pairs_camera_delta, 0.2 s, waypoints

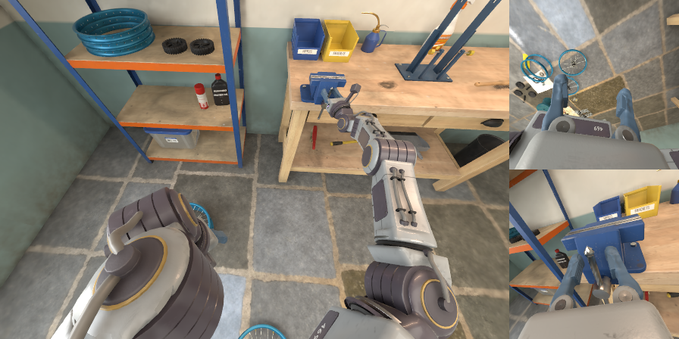R 304 -312 740, -17 -84 52, 99 -12 12, 32. L -95 152 329, 0 54 84, 74 -56 36, 72. Base. Camera 1440, 0 -54 -84

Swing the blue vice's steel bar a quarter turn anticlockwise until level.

R: position x=+0 y=+1 z=+1 rotation rx=-0.6 ry=-0.2 rz=-0.4 grip=-32 | L: position x=+0 y=+0 z=+0 | base forward=+0 left=+0 turn_left=+0.0
